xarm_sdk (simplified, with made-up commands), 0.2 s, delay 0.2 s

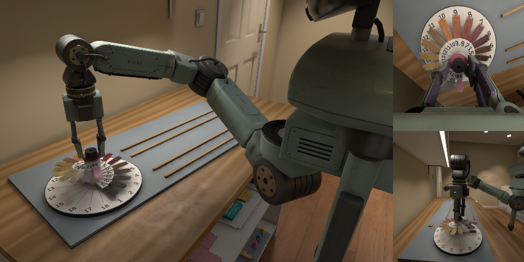R 688 151 127, 0 -1 -100, -55 -84 1, 39. Base. Camera 120 564 518, 46 -76 -45, -85 -53 3
arm.set_servo_cartesian([687.6, 151.1, 127.4, 179.6, -0.3, -33.1])
arm.set_gripper_position(275)
base.move(0.0, 0.0, 0.0)

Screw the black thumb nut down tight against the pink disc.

arm.set_servo_cartesian([687.3, 151.1, 127.1, 179.8, -0.1, 22.7])
